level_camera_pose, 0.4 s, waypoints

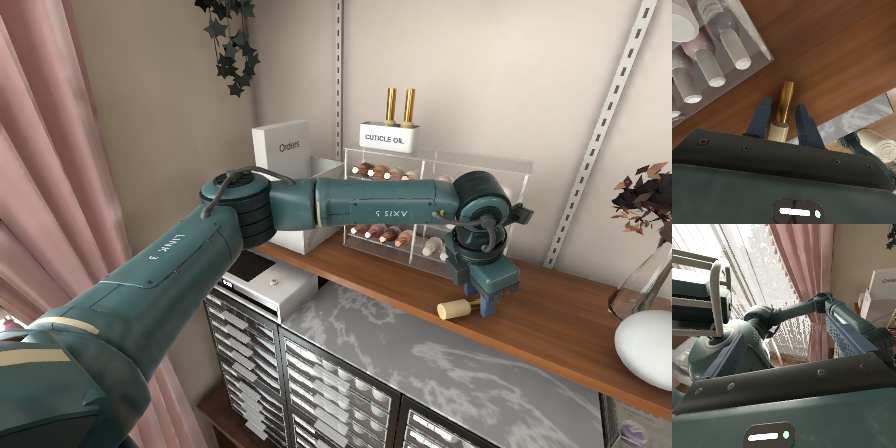R 237 -28 116, -97 18 19, 20 1 98, 110. L 240 345 398, 29 93 21, 25 13 -96, 34. Camera 372, 0 46 89, 100 0 0
R559493279403518519520501598110 L560586349529593521525513404034

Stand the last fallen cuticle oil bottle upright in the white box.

L560587350530593522526514404000
